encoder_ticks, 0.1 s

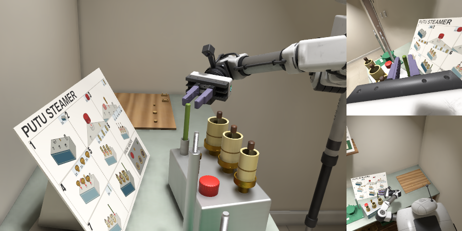R joints -87 111 96 133 150 109 -114, 641 330 234, 33 93 -17, 94 -34 0, 22. Torso joints 596. Camera 585 1030 473, 13 -92 -37, -99 -16 6
1063,3312,3145,3565,3758,3286,751,22,596

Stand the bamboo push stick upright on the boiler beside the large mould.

1043,3329,3068,3559,3714,3285,801,42,597
